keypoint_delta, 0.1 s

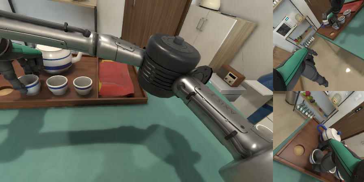R -267 275 296, 8 100 1, -18 0 98, 46, tips 13 14 124, 23 75 125, 6 75 125, -10 43 56, -22 42 51. L -503 172 32, 0 100 1, -6 1 -100, 69, tips 15 11 123, 15 -103 124, 6 -44 75, -10 -40 66, -21 -39 59. Base. Head -29 20. Camera 324, 12 64 76, 98 -19 0

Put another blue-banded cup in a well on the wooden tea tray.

R513503503478501510484501481t503519497i499491498m501490497r500500500l500500500 L500500500500500495500500504t500500500i500500500m500500500r500500500l500499500 B500500500 E501500
